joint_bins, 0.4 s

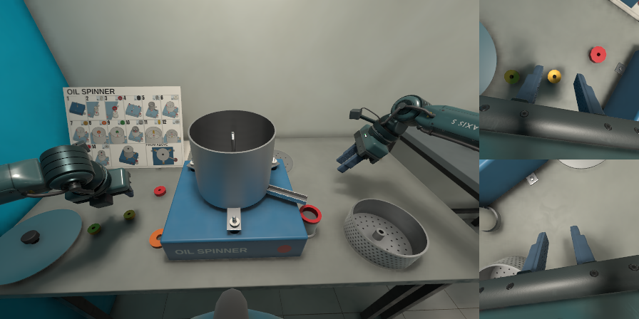R joints 94 57 -101 72 -62 69 -61, 563 -332 114, 16 43 -89, 94 -35 0, 34. L joints 81 68 -89 122 -126 77 77, 472 307 99, 47 15 -87, 30 -95 0, 47. Torso joints 271. Base. Head -2 38. Camera 115 -3 491, 79 -3 -62, -3 -100 0

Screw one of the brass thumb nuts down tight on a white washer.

128 128 128 128 128 128 128 80 110 123 121 121 105 117 144 110 128 128 128 128 128 128
